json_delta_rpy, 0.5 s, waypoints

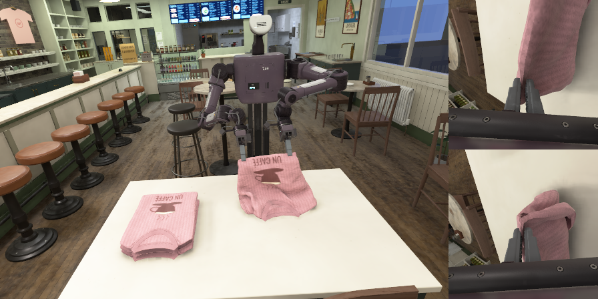R 597 -108 221, 63 7 -77, -77 1 -63, 4. L 590 100 234, 63 7 -78, -78 1 -63, 7. Base. Camera 1638 -106 752, -91 -8 -42, -5 100 -7

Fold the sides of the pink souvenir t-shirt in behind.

{"right": {"position": {"x": 53.7, "y": -3.8, "z": 66.6}, "rotation": {"roll": 3.9, "pitch": 2.5, "yaw": -2.9}, "grip": 0.01}, "left": {"position": {"x": 63.3, "y": -5.5, "z": 79.5}, "rotation": {"roll": 3.8, "pitch": 2.4, "yaw": -2.7}, "grip": 0.07}, "base": {"forward": 0.6, "left": 0.0, "turn_left": 0.0}}
